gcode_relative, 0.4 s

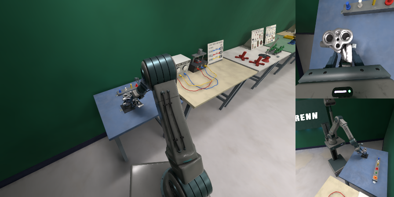R 618 210 921, 24 46 -85, 60 -76 -24, 47. Camera 6 145 1526, 71 -5 -70, -7 -100 0

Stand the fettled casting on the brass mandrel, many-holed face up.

G91 G1 X-0.1 Y-0.2 Z-21.9 A0.0 B0.0 C0.0 S36.6
